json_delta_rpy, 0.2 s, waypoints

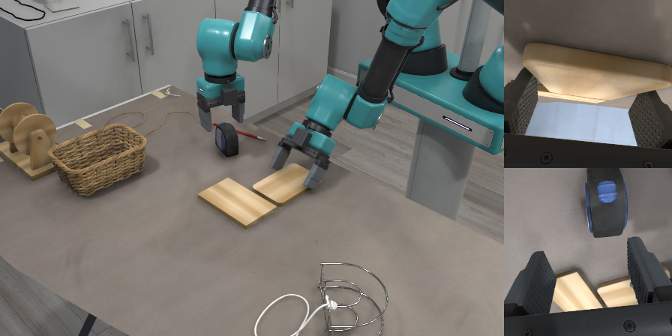R 690 -124 103, 0 0 -100, -100 8 0, 70. L 619 53 25, 64 11 -76, -17 99 0, 89. Camera 1272 836 709, -48 -69 -55, -82 57 0

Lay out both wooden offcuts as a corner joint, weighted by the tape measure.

{"right": {"position": {"x": -23.7, "y": -39.2, "z": 1.1}, "rotation": {"roll": -0.3, "pitch": 0.6, "yaw": -3.7}, "grip": 0.73}, "left": {"position": {"x": 0.1, "y": 0.1, "z": -0.1}, "grip": 0.81}}
